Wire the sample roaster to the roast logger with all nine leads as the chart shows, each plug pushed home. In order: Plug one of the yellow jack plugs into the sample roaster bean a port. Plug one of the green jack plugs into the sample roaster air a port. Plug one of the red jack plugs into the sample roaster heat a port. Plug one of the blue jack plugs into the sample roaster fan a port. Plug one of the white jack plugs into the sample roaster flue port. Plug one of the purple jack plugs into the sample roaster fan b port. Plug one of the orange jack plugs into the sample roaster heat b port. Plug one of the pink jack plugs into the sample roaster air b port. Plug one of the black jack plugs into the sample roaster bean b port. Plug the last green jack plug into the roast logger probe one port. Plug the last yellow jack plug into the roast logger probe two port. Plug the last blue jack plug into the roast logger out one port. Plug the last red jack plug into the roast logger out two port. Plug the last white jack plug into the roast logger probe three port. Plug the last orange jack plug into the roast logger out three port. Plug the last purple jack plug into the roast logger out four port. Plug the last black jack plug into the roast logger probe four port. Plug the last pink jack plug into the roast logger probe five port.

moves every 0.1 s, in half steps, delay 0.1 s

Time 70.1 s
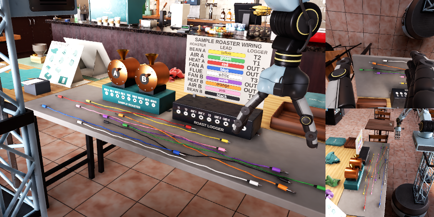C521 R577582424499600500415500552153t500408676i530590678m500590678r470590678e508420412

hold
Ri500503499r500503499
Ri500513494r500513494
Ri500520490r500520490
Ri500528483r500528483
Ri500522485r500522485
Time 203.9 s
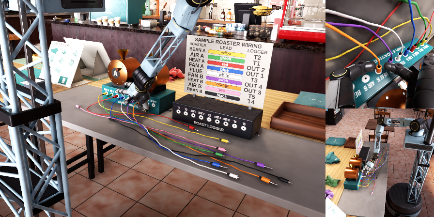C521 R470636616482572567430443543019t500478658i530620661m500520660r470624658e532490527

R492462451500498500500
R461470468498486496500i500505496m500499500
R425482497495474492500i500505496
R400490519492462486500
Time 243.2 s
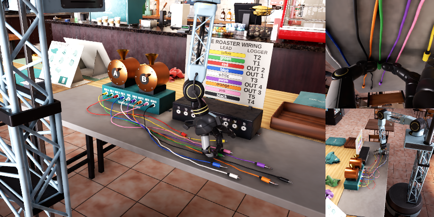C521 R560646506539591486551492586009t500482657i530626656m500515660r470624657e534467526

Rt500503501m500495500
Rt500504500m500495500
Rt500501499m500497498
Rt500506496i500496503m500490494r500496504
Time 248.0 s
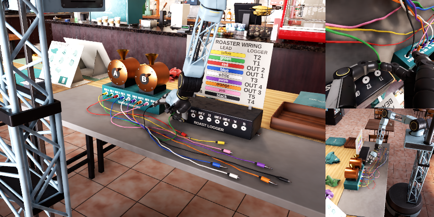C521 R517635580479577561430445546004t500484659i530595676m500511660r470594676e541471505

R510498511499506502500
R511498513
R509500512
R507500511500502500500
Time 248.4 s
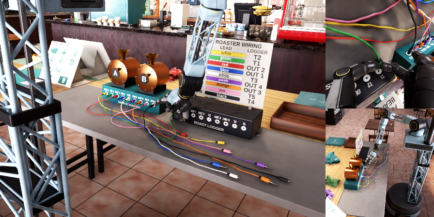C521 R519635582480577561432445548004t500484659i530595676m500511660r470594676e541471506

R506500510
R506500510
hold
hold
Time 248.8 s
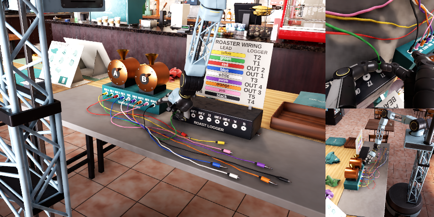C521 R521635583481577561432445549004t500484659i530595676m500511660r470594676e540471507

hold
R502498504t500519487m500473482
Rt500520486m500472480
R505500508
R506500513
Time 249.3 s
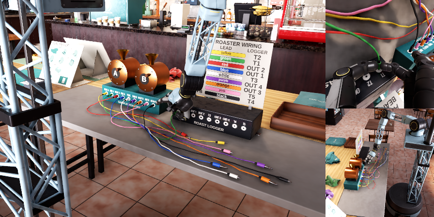C521 R521635584481577561432445549004t500484659i530595676m500511661r470594676e540471507

R510500515
R510498515
R510498518501500498500
R514498520
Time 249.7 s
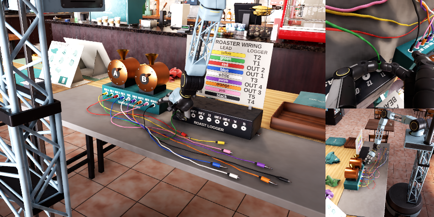C521 R521635585481577561433445549004t500484659i530595676m500511661r470594676e540471509

R510500518
hold
hold
hold
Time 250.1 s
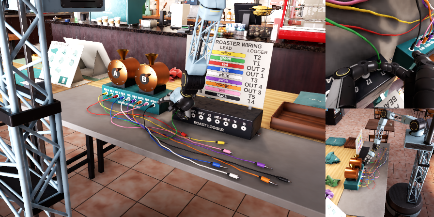C521 R522635586481577561432445549004t500484659i530595676m500511660r470594676e540471510

hold
hold
R501500505t500511493m500485491
R501500503t500500499m500499500
Rt500499500m500501500
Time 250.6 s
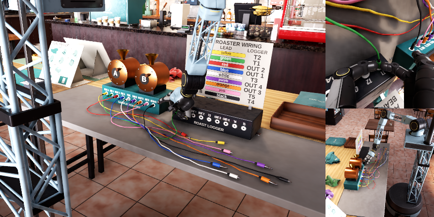C521 R523635587481577561432445549004t500484659i530595676m500510661r470594676e540471510

R500500500t500499500
Rt500498500m500502500
R498498496
R501490491t500495500i500502499m500505500r500502499e507492488
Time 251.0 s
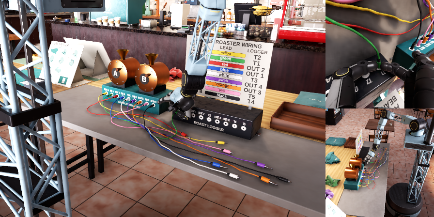C521 R523635587481577561432445549006t500482659i530595676m500512661r470594676e540471510

R502480480t500495499i500515492m500507499r500515492
R502468462t500497499i500517491r500517491
R502460445498498499500i500516490m500504500r500516490
R519466425496496495500i500516489r500515489
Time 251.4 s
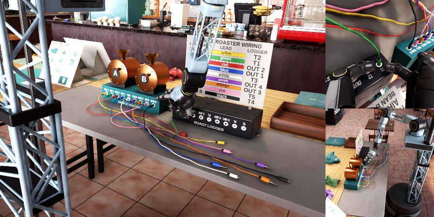C521 R523631581482577561432445549017t500478658i530609669m500518660r470608669e541467506

R542480413493492489500i500513490r500513490e505454464
R562490400490488482500t500501500r500509494e503456467
R574494395487484476500i500503497r500505496e502460469
R582496393484482472500i500504496r500502498e501462470
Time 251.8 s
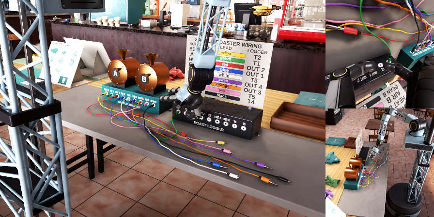C521 R532627563485582556424454547018t500478658i530621660m500519660r470623658e542458499

R587502398485480470500e501472470
R595508403485480470500e502486469
R600512411486482468500r500501499e503496472
R597516423489484472500e502502480
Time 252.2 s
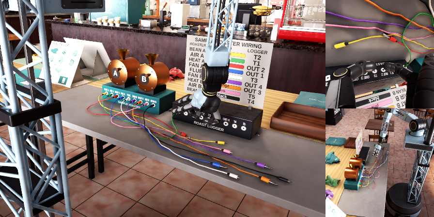C521 R547627545494588547412473540017t500479658i530621660m500519660r470624657e542452492

R590518435492488479500e503512483
R572516454495492485500
R551512470496496491500
R526506488
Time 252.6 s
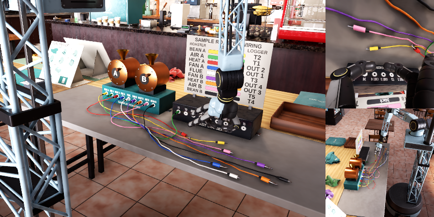C521 R566631530504591542406489532017t500479658i530621660m500519660r470624657e543454489

hold
R500500500
hold
hold
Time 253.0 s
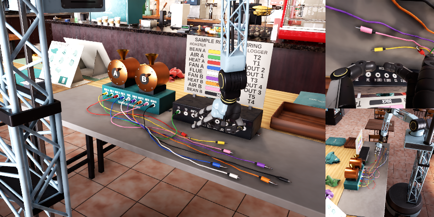C521 R569631529505591541406491532017t500479658i530621660m500519660r470624657e543455489

hold
R487508513503502502500
R474516529508504507500
R458528543515508514500
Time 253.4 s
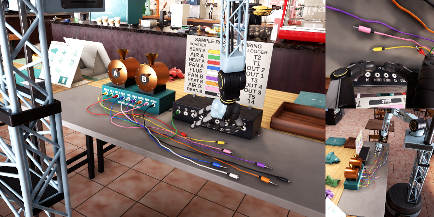C521 R567632531504590543406489533017t500479658i530621660m500519660r470624657e543455489

R456534550519510518500
R461546542515508514500
R474552531509504508500
R485548517e500556496
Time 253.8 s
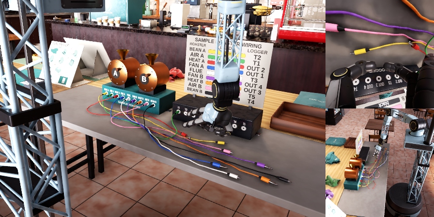C521 R559640540498586551410477536017t500479658i530621660m500519660r470624657e543465490

R496534507
R502516501
R499506497
R491500488
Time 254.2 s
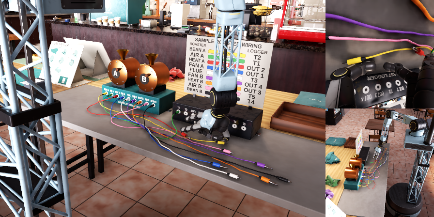C521 R558646541498585552410476536017t500479658i530621660m500519660r470624657e543473490

R483500474
R478500466
R478500466
R486496477
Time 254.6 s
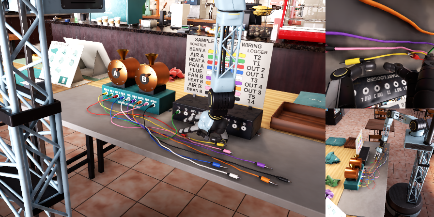C521 R556646537498585552410476536017t500479658i530621660m500519660r470624657e543472486

R493488491
R499468502
R501452505500502500500
R506458501499510497500e501464471
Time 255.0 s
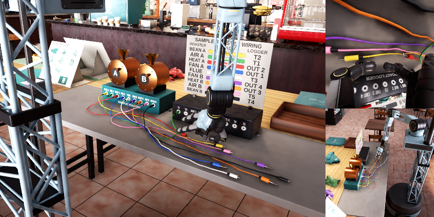C521 R554642535498585552410476536017t500479658i530621660m500519660r470624657e544470483

R503480495498522499500e501486440
R502492489498528499500
R499494490498530499500
R499492495497532498500e498476562
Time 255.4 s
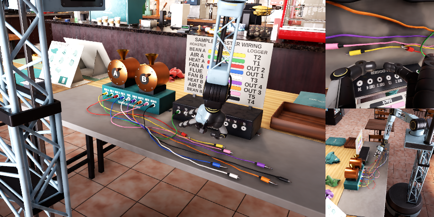C521 R555637534507586551416477549017t500479658i530621660m500519660r470624657e544465476

R501494494497534498500e496478593
R502494492495538497500
R503492490495546497500
R502492492492552498500
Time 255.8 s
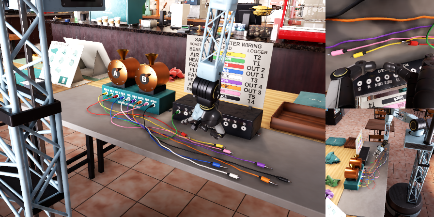C521 R555636532520587546431479569017t500479658i530621660m500519660r470624657e543460489

R501492491492556498500
R501492491492556498500
R502492489491558499500
R504492493491558499500
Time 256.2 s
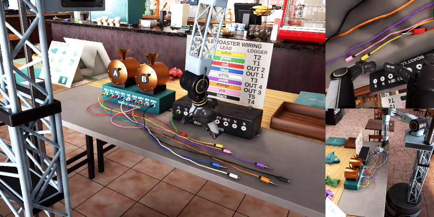C521 R556634529535588531462483591017t500479658i530621660m500519660r470625657e541458505

R503492495490558501500
R502492492492556502500
R505490491492552502500e473486565
R503492490493546503500e475484557
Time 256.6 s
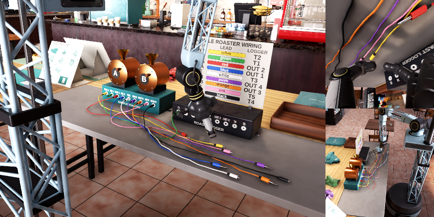C521 R557633527542590511500488599017t500479658i530621660m500519660r470625657e536455521

R504492493496534502500e477488549
R505492496497522501500e484490535
Re491498518
R502498501497504501500
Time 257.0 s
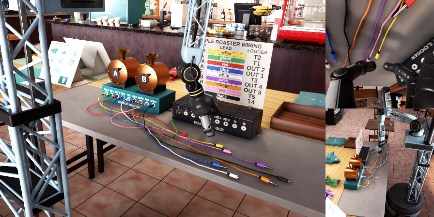C521 R558631525542591499521491597017t500479658i530621660m500519660r470625657e532453529

hold
hold
hold
hold
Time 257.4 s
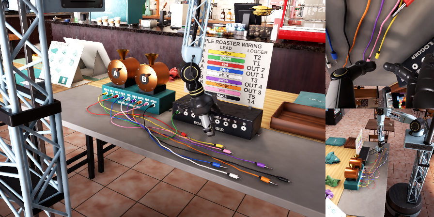C521 R558631525542591498522492597017t500479658i530621660m500519660r470625657e531452531

R512522496500492500500t500498500m500501500
R523544493500486500500
R531562488502484501500e524562456
R531564491502486501500e522564455
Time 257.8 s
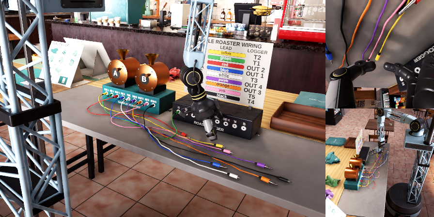C521 R561637524542591500516492598019t500478658i530621660m500520660r470625657e533456529

R522554494502490501500e516554470
R513534498e507536488
R505516499e505516496
R501508498e503510495
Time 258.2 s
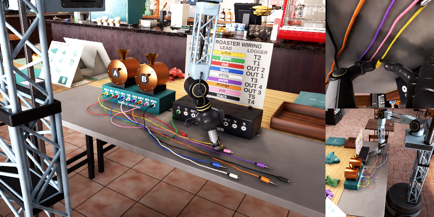C521 R565646523541591503511491599019t500478658i530621660m500520660r470625657e535466524

Rt500501501i500504497m500498500e504500498
Rt500505501m500495500
Rt500504501m500495500
Rt500504501m500495500
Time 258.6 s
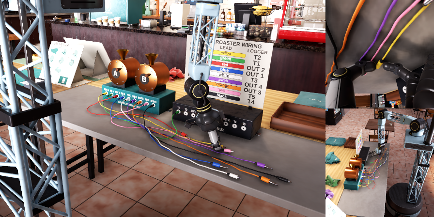C521 R565646523541591503511492599014t500480657i530624658m500517660r470625657e535467523

R499502502501500498500t500503501m500495500
Rt500503501m500495500
Rt500500501m500499500
Rt500503499i500498502m500494497r500498502
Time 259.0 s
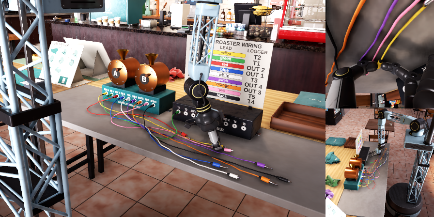C521 R565646523541591504510491599006t500483658i530625657m500513661r470625657e535467523

Rt500503498i500494505m500493496r500496504
Rt500504498i500493506m500492496r500495505
Rm500492496r500493506
Rt500505498i500494505m500491496r500492506
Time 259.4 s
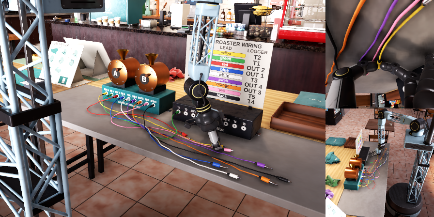C521 R565646523542591504510491599005t500483658i530619662m500511660r470621660e535467523

Rt500506497i500494504m500491495
Rm500490495r500494504
Rt500507497i500496503m500489494r500493505
Rt500507496i500492505m500488493r500492505
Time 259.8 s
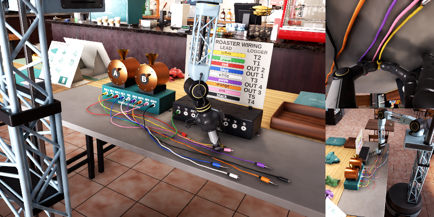C521 R565646523541591504510491599005t500483658i530615665m500511660r470613666e535467523

R500494500t500508496
R500482500i500494504m500487493
R500460500t500509495i500494504m500486492
R500436500t500510495i500496503m500485492r500499501e497436501
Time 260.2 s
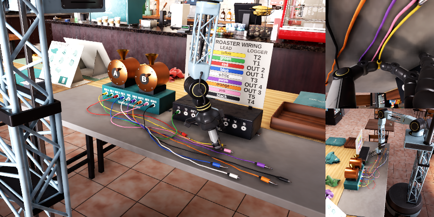C521 R565644523541591504511491599004t500484658i530609669m500511660r470606671e536466523

R485426514503492499500t500509495i500494503m500486492r500496502e500428488
R460436536509480501500t500510494i500494503m500484490r500493504e505438473
R437450555515466502500t500511493i500495503m500483489e511458455
R427458564520456502500t500512493i500495503m500482489r500495502e517468436
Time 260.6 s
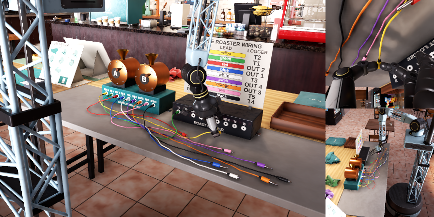C521 R560631528541591511502487599004t500484658i530602673m500511660r470601673e536453521

R427464564521448503500i500496502m500481488r500498501e523482414
R431470561525446505500t500513493i500498500e525490403
R435478562525446508500t500513492m500480487r500501500e525504396
R435486559523446512500t500514491m500479487
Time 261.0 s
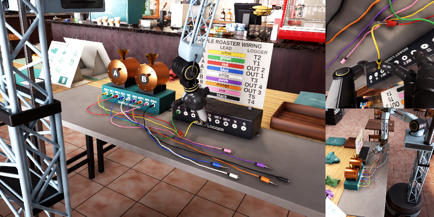C521 R546624541531588536469473591004t500484659i530598675m500511660r470598675e539448508

R436494560522446513500
R439504559521448515500t500515491i500499501m500478486r500499500
R447512554520454514500
R460516544514466511500t500516489i500498502m500477484r500498501
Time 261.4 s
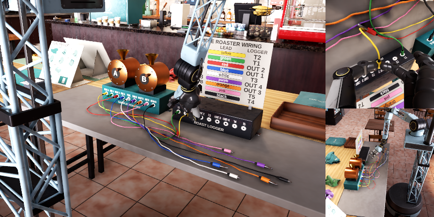C521 R532623554507584554443459571004t500484659i530598674m500511661r470598675e542452490

R472516535511476509500
R476516532507480509500i500497501r500497501e503568409
R474518529507480509500
R475516527507480509500
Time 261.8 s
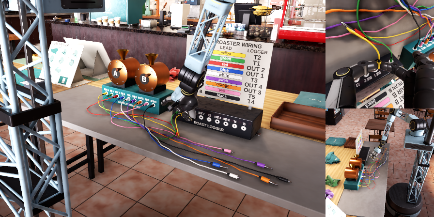C521 R527626560494580559435452559004t500484659i530596676m500511661r470596676e544464475

R486520527506484506500
R500520528504490505500
R504524528502492504500
R505524526502492504500
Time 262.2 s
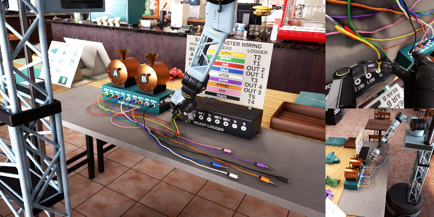C521 R524631567483578560431447549004t500484659i530595676m500511661r470595676e539486451

R505524526503492502500e474578477
R508518526503496502500e488546504
R512514523t500515490i500499501m500479486r500499501e499518521
R510506515t500511492i500497501m500484490r500497501e502506515
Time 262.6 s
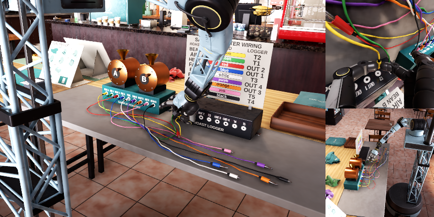C521 R525635572479577561430445545004t500484659i530595676m500511661r470595676e534503444

Rt500508495m500489494r500497502e502500508
Ri500499501r500499501
Ri500501500r500501500
Ri500502500
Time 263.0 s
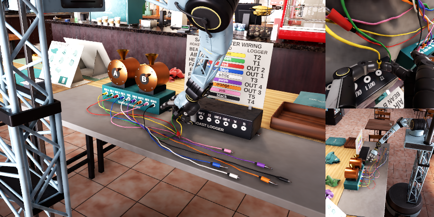C521 R526635573479577561430445545004t500484659i530593677m500511661r470593677e534503446

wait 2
R504500509
R510498518
R511498521501502498500
R510500515
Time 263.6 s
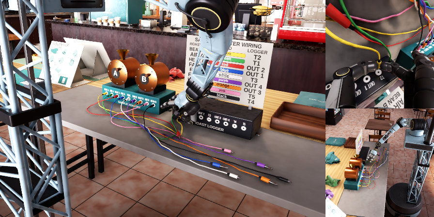C521 R527635574479577561430445545004t500484659i530594677m500511661r470593677e534504448

R507500511
R507500511
R507500511
R506500510
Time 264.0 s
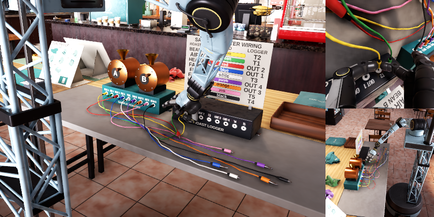C521 R529635578480576561430445546004t500484659i530594677m500511661r470593677e535504450

R503500507
hold
R502500501
hold
